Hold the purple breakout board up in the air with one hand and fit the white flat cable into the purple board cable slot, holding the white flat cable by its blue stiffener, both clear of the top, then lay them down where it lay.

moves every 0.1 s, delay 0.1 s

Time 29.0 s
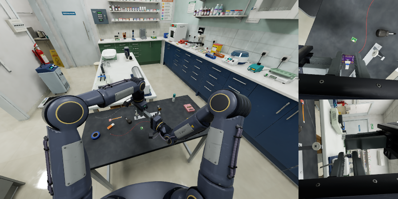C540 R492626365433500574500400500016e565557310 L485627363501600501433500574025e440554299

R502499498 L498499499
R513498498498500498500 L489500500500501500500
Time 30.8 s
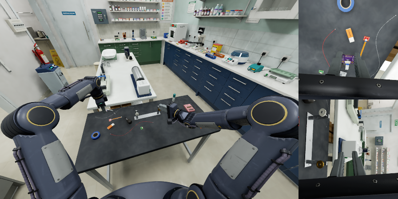C540 R519622376436526572482403519016e578547287 L418631374501600500451500587025e414560296

L468528505500506501500
L475536503500507501500
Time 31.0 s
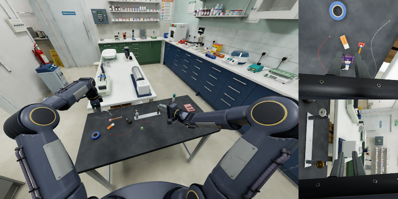C540 R519622376436526572482403519016e578547287 L410635375501600500455500589025e412564298

L482540502500507500500
L486542501501506500500
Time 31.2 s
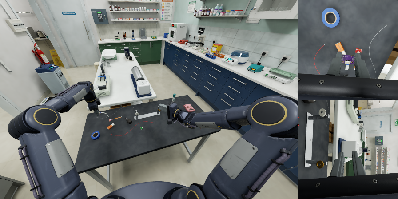C540 R519622376436526572482403519016e578547287 L404643376500600500459500591025e409567300

L488542501501506500500
L487543500500506501500
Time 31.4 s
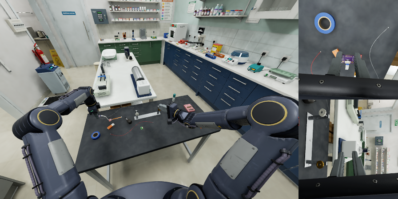C540 R519622376436526572482403519016e578547287 L401650377500600499463501593025e407571302

L486542500500505501500
L487538498
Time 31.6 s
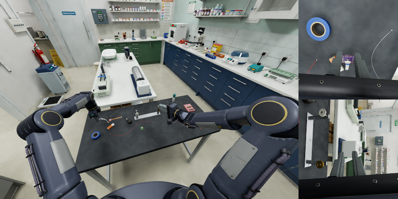C540 R519622376436526572482403519016e578547287 L398662377500600499468501595025e405576304

L488534496501501500500e487521504
L491526496e490517503
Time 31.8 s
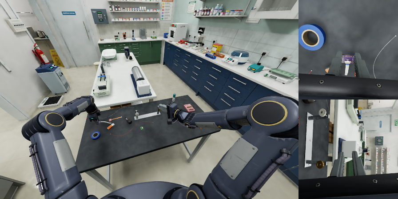C540 R519622376436526572482403519016e578547287 L395670377500600499470500595025e403580305

L492518497
L495511498
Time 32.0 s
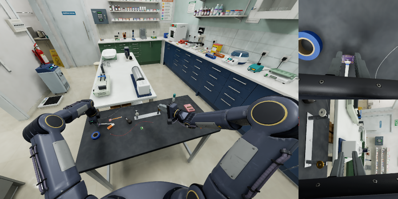C540 R519621376436526572482403519016e579547287 L393677376500600500471500596025e401584306

L498505499
L500502499
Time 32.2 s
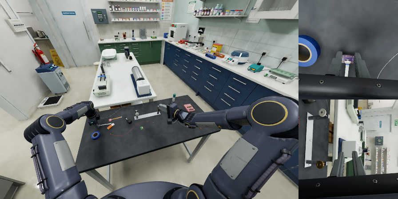C540 R519621376436526572482403519016e579547287 L391679376500600500471500596025e400585306

L500501499
hold
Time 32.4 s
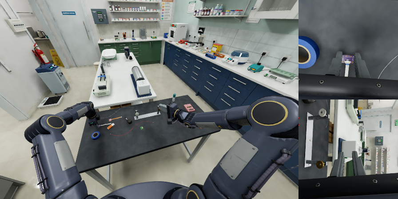C540 R519621376436526572482403519016e579547287 L391680376500600500471500596025e400586306

hold
hold
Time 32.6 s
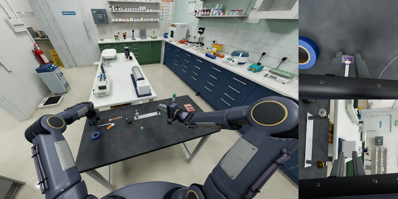C540 R519621376436526572482403519016e578547287 L391680376500600500471500596025e400586306

hold
hold
L502499499
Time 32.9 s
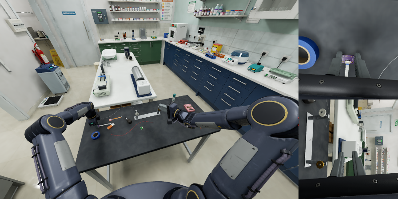C540 R519621376436526572482403519016e578547287 L391680376500600500471500596025e400586306

hold
hold
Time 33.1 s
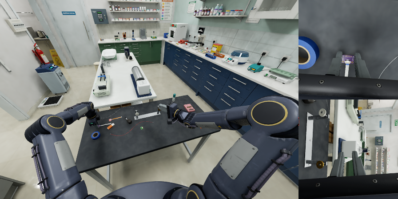C540 R519621376436526572482403519016e579547287 L391680376500600500471500596025e400586306

hold
L500499499500500500517
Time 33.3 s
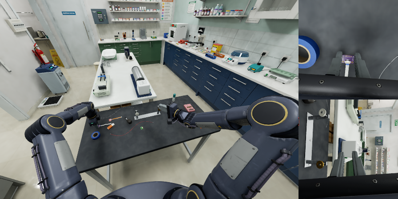C540 R519621376436526572482403519016e578547287 L391680376500600500471500596025e400586306

hold
hold
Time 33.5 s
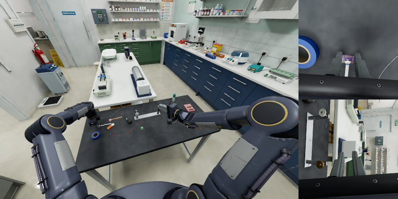C540 R519621376436526572482403519016e578547287 L391680376500600500471500596025e400586306

hold
hold
